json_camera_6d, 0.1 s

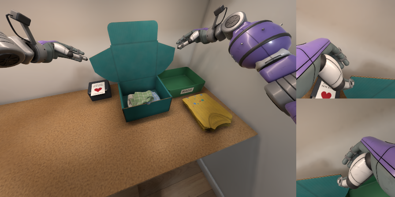R 166 -285 522, -81 32 49, 13 -71 69, 33, tips 15 23 124, 21 71 125, 4 71 125, -13 72 121. L -284 -181 424, 63 2 78, 64 56 -53, 35, tips 15 -22 124, 21 -72 125, 4 -72 125, -13 -73 121. Base. Head 0 46. Camera 464, 0 -70 -72
{"right": {"position": [0.166, -0.285, 0.522], "rotation": [-0.566, -0.626, -0.537, 0.133, -0.712, 0.690], "gripper": 0.033, "thumb": [0.015, 0.023, 0.124], "index": [0.021, 0.071, 0.125], "middle": [0.004, 0.071, 0.125], "ring": [-0.013, 0.072, 0.121]}, "left": {"position": [-0.284, -0.181, 0.424], "rotation": [0.444, -0.830, -0.337, 0.636, 0.557, -0.534], "gripper": 0.035, "thumb": [0.015, -0.022, 0.124], "index": [0.021, -0.072, 0.125], "middle": [0.004, -0.072, 0.125], "ring": [-0.013, -0.073, 0.121]}, "base": [0.000, 0.000, 0.000], "head": [0.000, 0.801]}

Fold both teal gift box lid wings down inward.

{"right": {"position": [0.165, -0.284, 0.524], "rotation": [-0.566, -0.626, -0.537, 0.133, -0.711, 0.690], "gripper": 0.033, "thumb": [0.015, 0.023, 0.124], "index": [0.021, 0.071, 0.125], "middle": [0.004, 0.071, 0.125], "ring": [-0.013, 0.071, 0.121]}, "left": {"position": [-0.282, -0.181, 0.426], "rotation": [0.445, -0.830, -0.337, 0.635, 0.558, -0.534], "gripper": 0.035, "thumb": [0.015, -0.022, 0.124], "index": [0.021, -0.072, 0.125], "middle": [0.004, -0.072, 0.125], "ring": [-0.013, -0.071, 0.121]}, "base": [0.000, 0.000, 0.000], "head": [0.000, 0.804]}
